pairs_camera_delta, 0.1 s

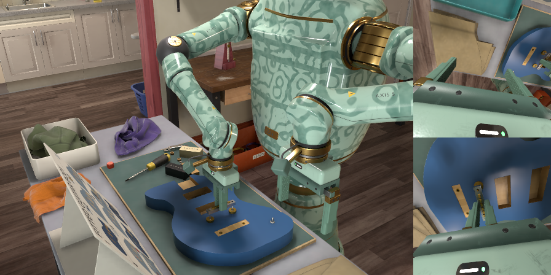R 38 180 1070, 3 90 44, -50 -37 78, 12. L 187 139 763, 3 89 45, -50 -37 78, 110. Base. Camera 733, -3 -90 -44

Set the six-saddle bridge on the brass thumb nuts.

R: position x=+0 y=+0 z=+1 rotation rx=-0.2 ry=-0.1 rz=-0.2 grip=-12 | L: position x=+0 y=+0 z=+0 | base forward=+0 left=+0 turn_left=+0.0
